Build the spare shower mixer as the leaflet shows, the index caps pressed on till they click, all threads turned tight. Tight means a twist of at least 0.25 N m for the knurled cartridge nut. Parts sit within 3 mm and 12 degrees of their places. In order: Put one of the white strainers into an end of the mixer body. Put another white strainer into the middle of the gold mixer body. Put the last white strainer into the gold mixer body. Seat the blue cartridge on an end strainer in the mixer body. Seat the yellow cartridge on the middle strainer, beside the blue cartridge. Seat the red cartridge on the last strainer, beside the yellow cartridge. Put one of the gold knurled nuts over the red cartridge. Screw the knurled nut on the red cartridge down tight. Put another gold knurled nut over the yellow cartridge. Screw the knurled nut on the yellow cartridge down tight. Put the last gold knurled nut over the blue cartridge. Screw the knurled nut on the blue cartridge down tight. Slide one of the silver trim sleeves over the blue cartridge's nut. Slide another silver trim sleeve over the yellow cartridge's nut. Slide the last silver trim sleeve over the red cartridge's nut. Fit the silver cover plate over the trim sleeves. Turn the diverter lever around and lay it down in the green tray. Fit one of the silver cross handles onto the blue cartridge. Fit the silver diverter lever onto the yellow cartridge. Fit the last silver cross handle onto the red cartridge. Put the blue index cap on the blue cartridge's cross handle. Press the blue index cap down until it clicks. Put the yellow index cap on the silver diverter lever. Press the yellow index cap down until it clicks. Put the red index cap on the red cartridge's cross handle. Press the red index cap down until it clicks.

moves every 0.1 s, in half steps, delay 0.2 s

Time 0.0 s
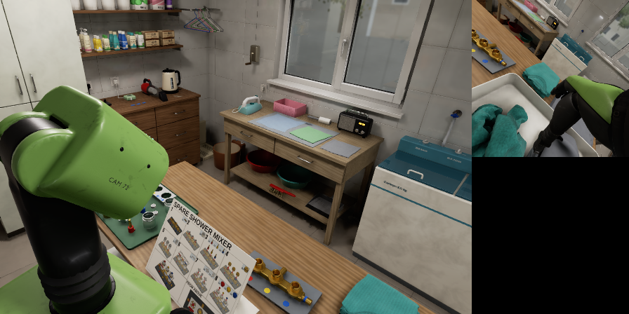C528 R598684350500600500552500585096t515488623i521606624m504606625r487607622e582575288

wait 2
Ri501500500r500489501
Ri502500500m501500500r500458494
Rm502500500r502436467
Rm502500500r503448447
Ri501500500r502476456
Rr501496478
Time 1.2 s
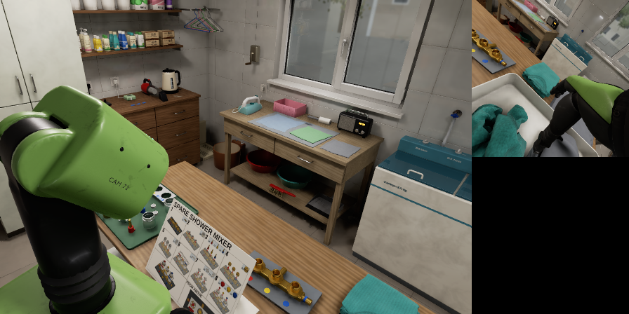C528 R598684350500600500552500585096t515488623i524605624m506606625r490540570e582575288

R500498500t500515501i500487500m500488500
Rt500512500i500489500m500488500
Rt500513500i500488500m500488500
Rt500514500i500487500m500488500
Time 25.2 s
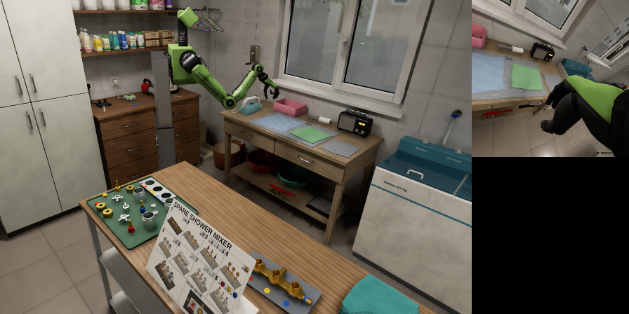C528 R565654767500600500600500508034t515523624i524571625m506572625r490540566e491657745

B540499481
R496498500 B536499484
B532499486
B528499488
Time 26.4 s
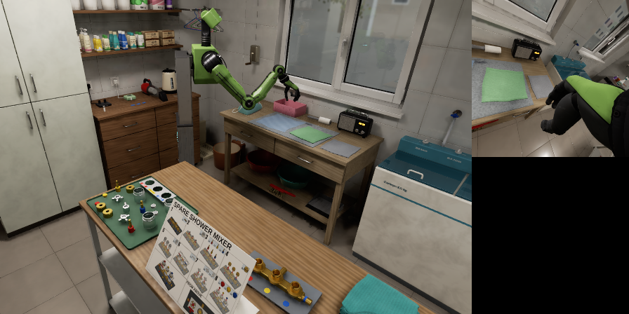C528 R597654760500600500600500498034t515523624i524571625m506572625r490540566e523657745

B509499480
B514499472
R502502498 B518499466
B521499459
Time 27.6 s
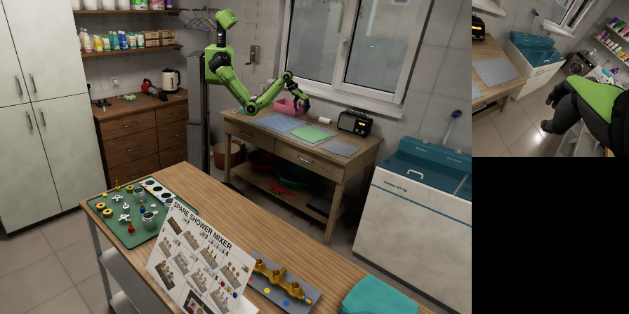C528 R603654702500600500592500460034t515523624i524571625m506572625r490540566e530657718

B540497419
B541496418
B540496418
B540496419
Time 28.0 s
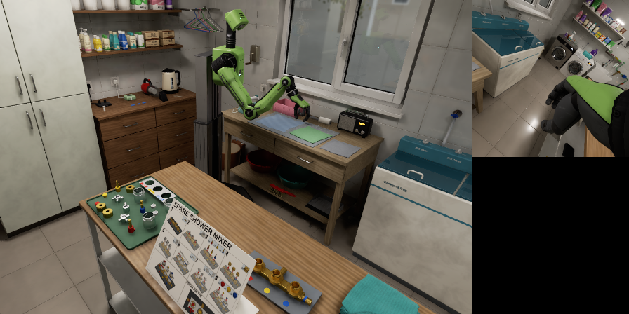C528 R596654665500600500579500439034t515523624i524571625m506572625r490540566e528657699

B539496421
B539497424
B537497428
B535497431
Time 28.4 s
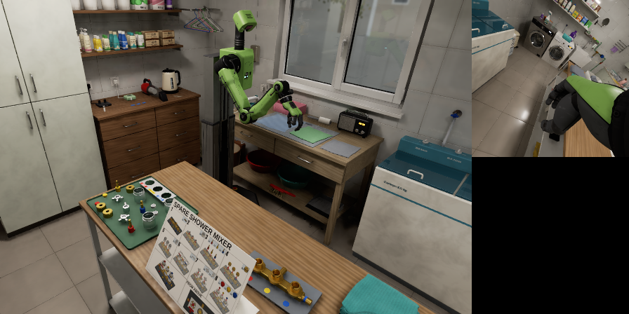C528 R579654631500600500561500421034t515523624i524571625m506572625r490540566e522657681

B532497436
B529498442
B526498448
R500498502 B524498454
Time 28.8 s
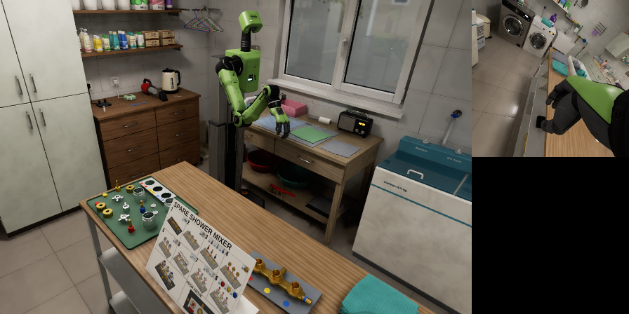C528 R559654606500600500543500410034t515523624i524571625m506572625r490540566e514657666

B521498461
B517499470
R500500502 B513499477
B509499483
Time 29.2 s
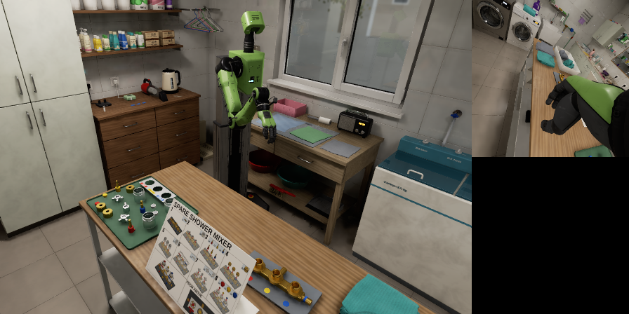C528 R543654592500600500530500405034t515523624i524571625m506572625r490540566e506657658

R502498502 B505499489
hold
hold
hold
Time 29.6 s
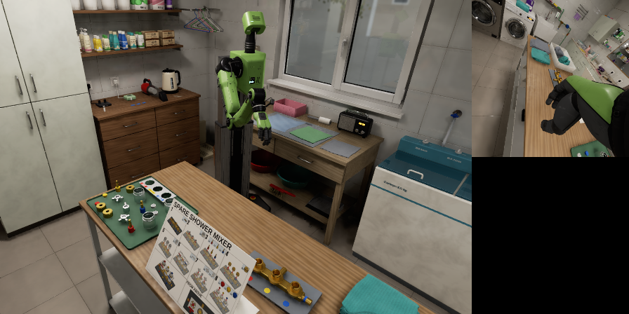C528 R538654588500600500526500403034t515523624i524571625m506572625r490540566e503657654

hold
hold
hold
hold
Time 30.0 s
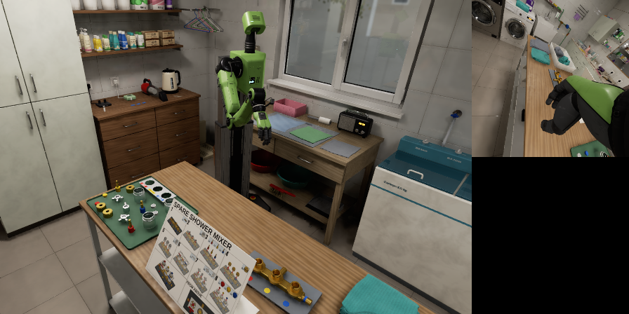C528 R538653588500600500526500403034t515523624i524571625m506572625r490540566e503657654

hold
B500500500
R500504500
R500512500e500512500
R500522500e500524498
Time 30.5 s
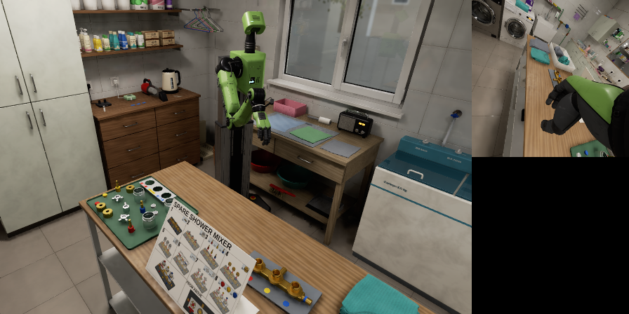C528 R538653588500600500526500403034t515523624i524571625m506572625r490540566e503657654

R500532500e502534498
R500540500e500540500
R500550500e498546504
R500552500e498548506
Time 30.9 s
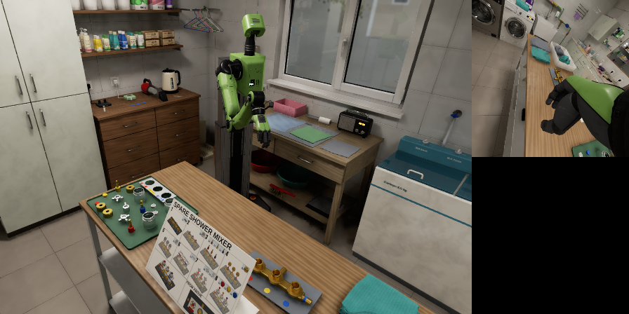C528 R538658588500600500526500403034t515523624i524571625m506572625r490540566e503662654

R500546500e500544502
R502540500e500542500
R502540500e500542500
R500542500e500542500
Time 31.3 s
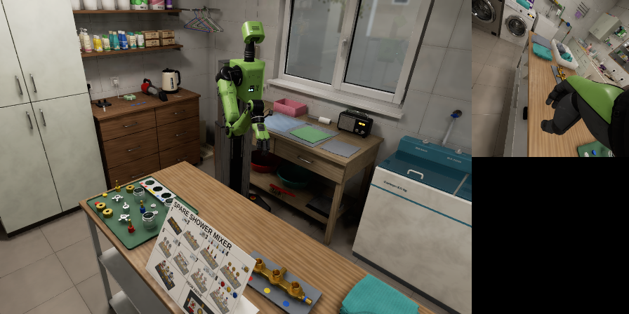C528 R538669588500600500526500403034t515523624i524571625m506572625r490540566e503671655

R500544502e500542502
R500540502e500540500
R500540500e500540500
R500538500e500540498
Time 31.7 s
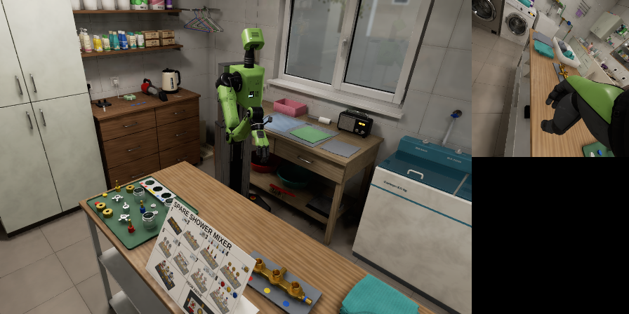C528 R538678588500600500526500403034t515523624i524571625m506572625r490540566e503681655

R500540500e500540498
R500540500e500540500
R500540500e500540500
R500540500e500540500
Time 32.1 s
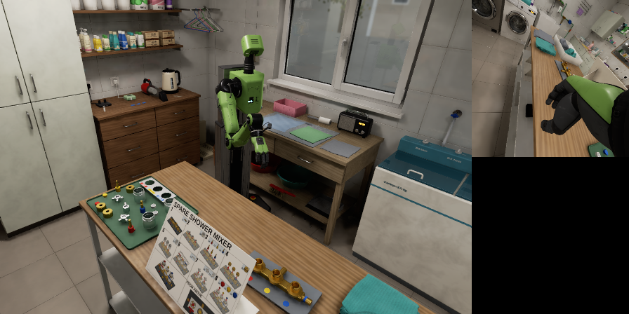C528 R538687588500600500526500403034t515523624i524571625m506572625r490540566e503689655

R500540500e500540500
R502538500e500540500
R502538500e502540500
R500538500e502540498
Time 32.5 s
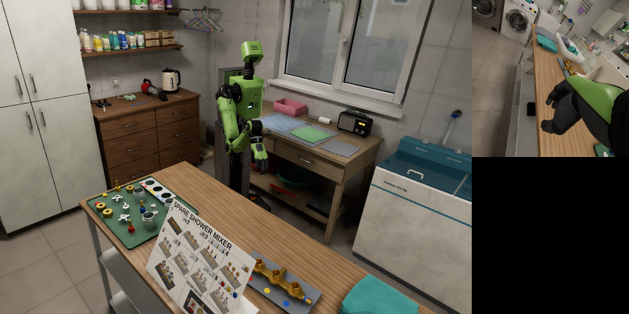C528 R538696588500600500526500403034t515523624i524571625m506572625r490540566e503698655

R500532500e502538496
R500522500e502528494
hold
hold
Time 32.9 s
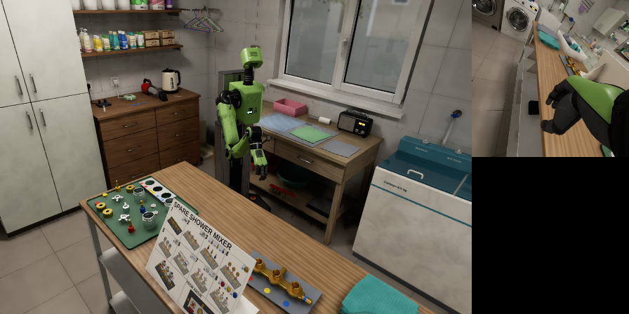C528 R538704588500600500526500403034t515523624i524571625m506572625r490540566e503707655

hold
hold
hold
R488502494500506500500
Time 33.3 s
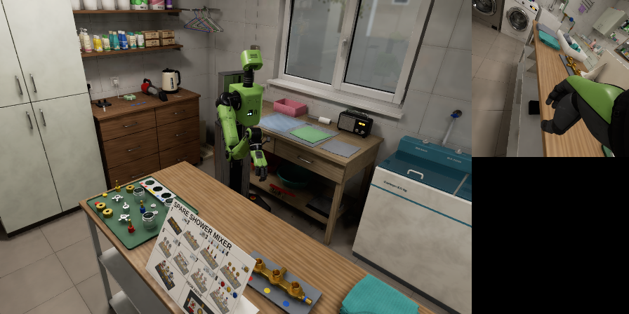C528 R538705588500600500526500403034t515523624i524571625m506572625r490540566e503708654

R474502488500512500500
R460500483500518500500
R450500479500522500500
R438500473500528500500
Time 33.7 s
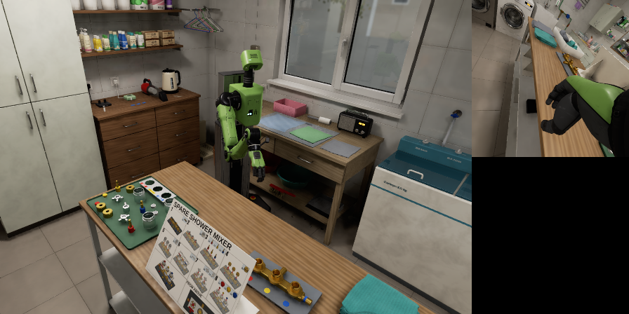C528 R534705586500600500520500402034t515523624i524571625m506572625r490540566e501708654

R428502467500532500500
R421500465500534500500
R419500465500534500500
R417500463500534500500
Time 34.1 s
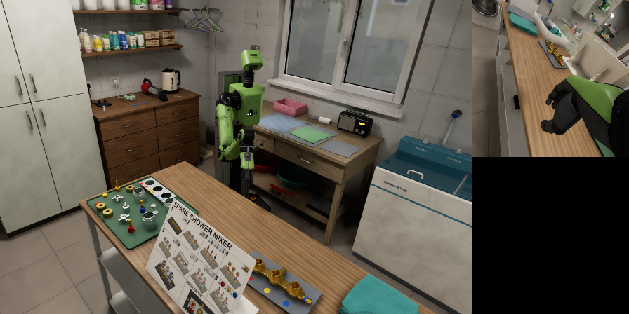C528 R521705580500600500499500400034t515523624i524571625m506572625r490540566e492706650

R417500463500534500500
R413500463500534500500
R413500463498534500500
R413500463498532500500
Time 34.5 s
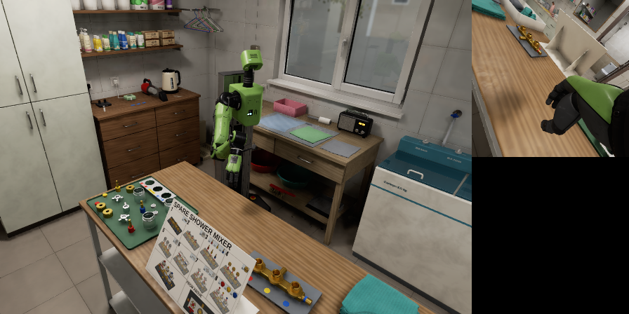C528 R503705572500600501473501404034t515523624i524571625m506572625r490540566e482702646

R413500463500530500500
R413498463500528500500
R413498463500526500500
R413500463498522502500
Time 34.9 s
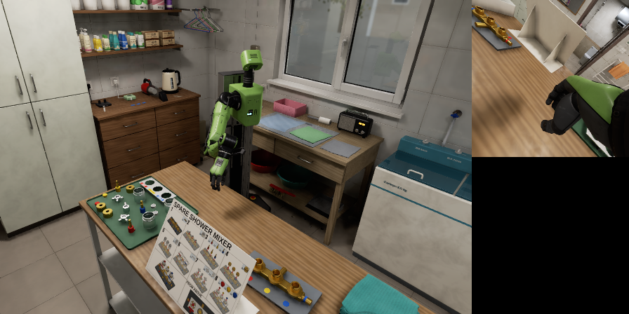C528 R485705563500600500451501413034t515523624i524571625m506572625r490540566e473696643

R413500463498520502500
R415500463500518500500
R419500465500514500500
R426500469498510502500
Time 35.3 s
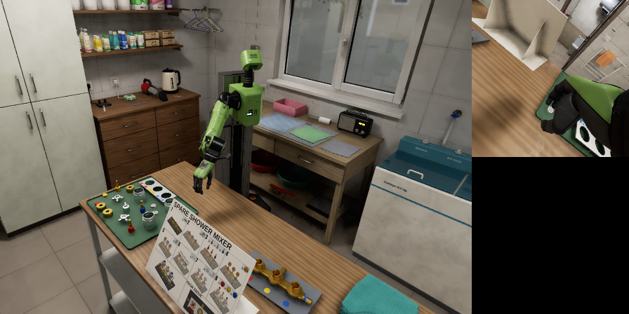C528 R466705555500600500437500422034t515523624i524571625m506572625r490540566e467689640

R434500473
R446500477
R460500483
R478500490
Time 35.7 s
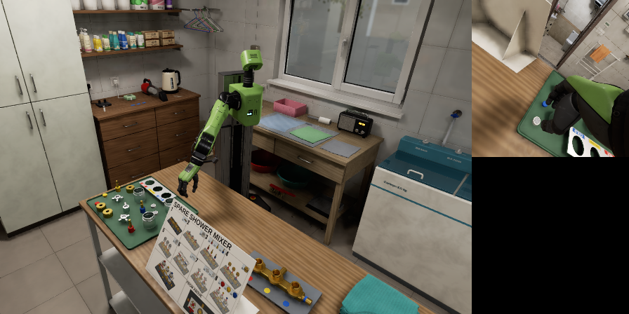C528 R451705548500600500432500426034t515523624i524571625m506572625r490540566e463681637

hold
hold
hold
R502514506500504500500
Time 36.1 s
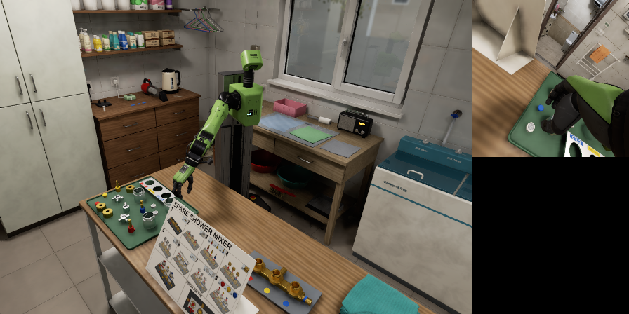C528 R447705546500600500432500426034t515523624i524571625m506572625r490540566e462678636

R504530510500506500500
R506550506500504500500
R502564502
R500574500
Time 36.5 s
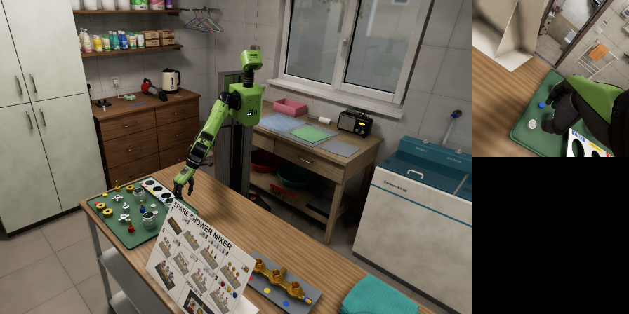C528 R447710547500600500430500428034t515523624i524571625m506572625r490540566e462680637

R502572500
R502562500
R500548500500498500500
R500532500
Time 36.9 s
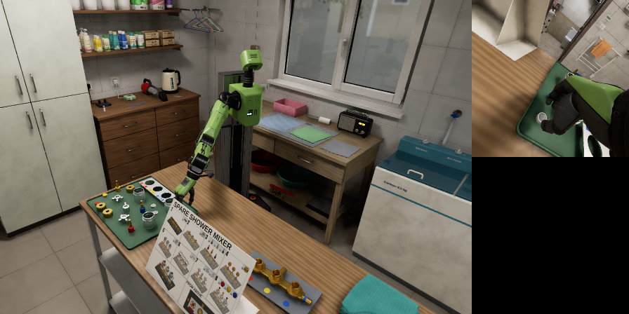C528 R448725547500600500430500428034t515523624i524571625m506572625r490540566e462685639

R502518500
R502508500
hold
R500500500500500500500
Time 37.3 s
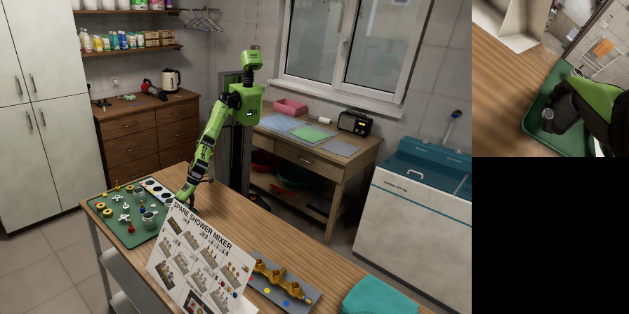C528 R448731547500600500431500428034t515523624i524571625m506572625r490540566e463687640

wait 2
Rt500503500i500497500m500497500
Rt500504500i500496500m500496500
Ri500496500
Rt500503500i500496500m500496500
Rt500503500i500496500m500496500
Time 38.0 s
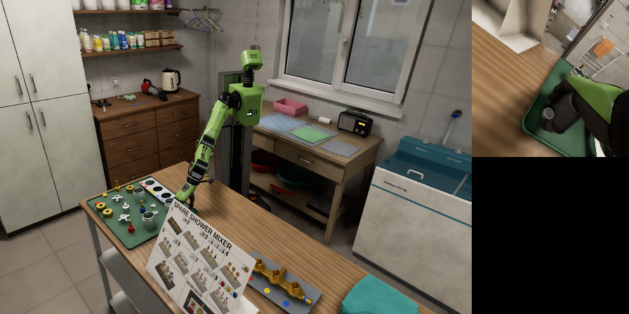C528 R448731547500600500431500428028t515525624i524568625m506569625r490540566e463687640

Ri500496500m500496500
Rt500503500i500496500m500496500
Rt500503500i500496500m500496500
Rt500499500i500495500m500501500
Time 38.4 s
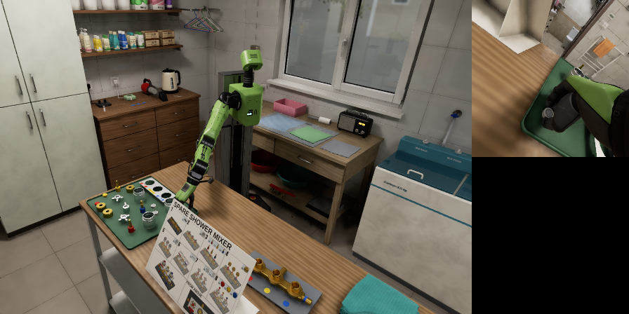C528 R448731547500600500431500428021t515528624i524564625m506564625r490540566e463687640

Rt499500500i500499500m501500500
Rt500506499i500499499m500498499
Rt501512497i499497498m500495498r500500497
R500498500t501507498i499498499m500497499
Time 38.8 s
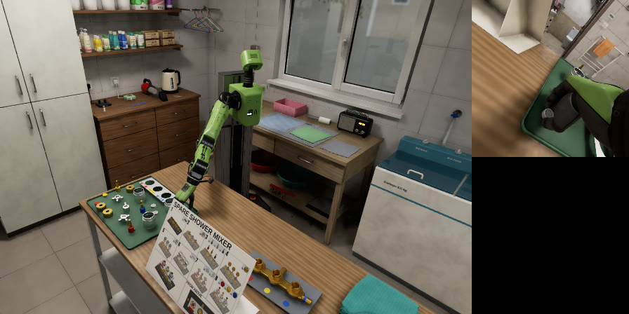C528 R448731547500600500431500428021t515527624i524561626m506564625r490540566e463687640

R500486500t501507498i499497499m500496498r500500497
R500468500500502500500t501508498i499496499m500495498r500500497
R500448500
R500432500500502500500t500509498r500500497
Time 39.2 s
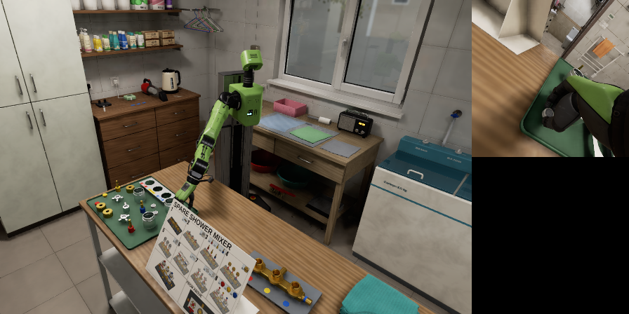C528 R448729547500600500431500428018t515530624i523562625m506563625r490540562e463687640

R498414502r500501497
R492404504500502500500t500510498
R468422508500510500500r500501497
R446454515500516500500i500496499r500501498
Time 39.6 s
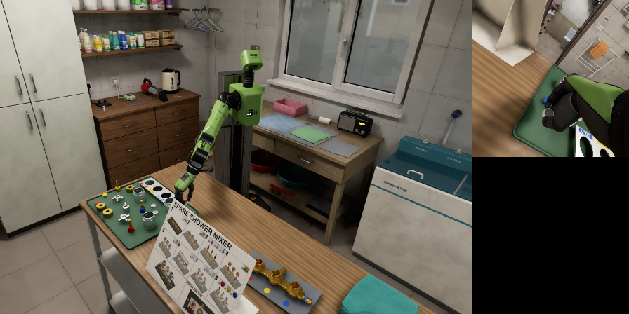C528 R447713547500600500430500429018t515530624i523561625m506563625r490541559e462683638

R440480515500518500500t501510497i500495499
R450494513500516500500m500494499r500501499
R474500508t501512496i499494498m500493498r500501499
hold
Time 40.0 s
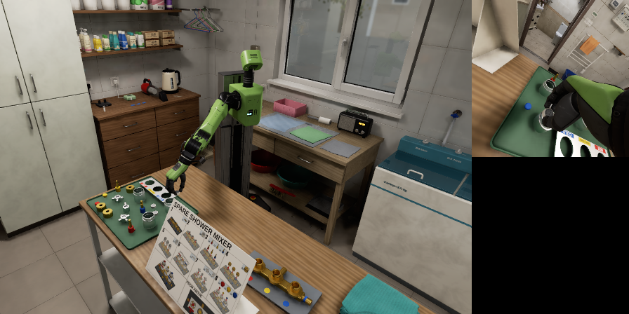C528 R437704550500600500422500437017t515530624i524561625m506563625r490542556e457677637

R500502502
R500500502500500500500
Rt501513496m499493497
R500500500t501514496 B504500501
B512500504
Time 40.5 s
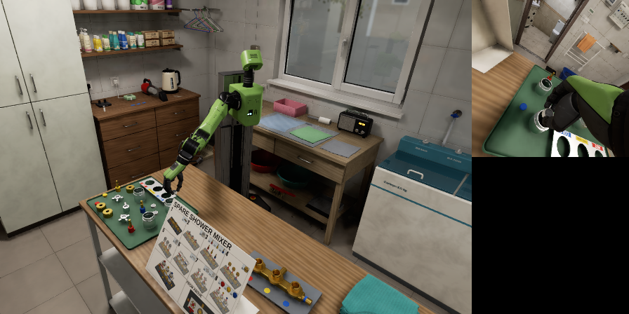C528 R434705550500600500421500439017t516530624i524560625m507563625r490543556e456677637

B521500507
B529500510
B536500513
B544501515
